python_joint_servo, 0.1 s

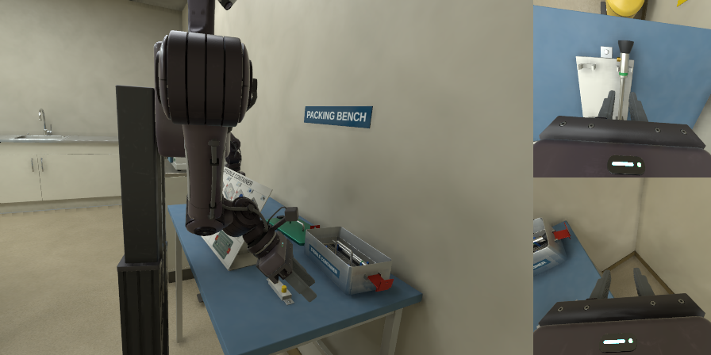R joints 35 88 -124 134 65 -40 -119, 289 -355 159, 70 -21 -68, -28 -96 0, 41. L joints 75 103 -125 86 -34 6 0, 220 628 73, 12 4 -99, 96 24 12, 25. Torso joints 915. Base. Camera 84 -856 506, 19 96 -22, 98 -18 6
right.servo_j([0.604, 1.541, -2.170, 2.334, 1.135, -0.693, -2.084])
right.gripper.move(0.041)
left.servo_j([1.306, 1.793, -2.179, 1.508, -0.585, 0.098, 0.006])
left.gripper.move(0.025)
torso.move(0.915)
base.move(0.000, 0.000, 0.000)

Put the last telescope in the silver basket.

left.servo_j([1.305, 1.780, -2.194, 1.499, -0.565, 0.104, 0.019])
